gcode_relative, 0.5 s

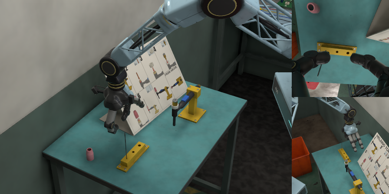R 749 -29 144, -3 -3 -100, -43 -90 4, 40, tips 0 -33 158, 30 125 157, 0 31 160, -30 125 156. Camera 631 1297 1196, 1 -82 -57, -100 -1 0

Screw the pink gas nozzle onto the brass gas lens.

G91 G1 X77.4 Y21.0 Z-47.1 A-0.9 B0.1 C33.6 S40.2
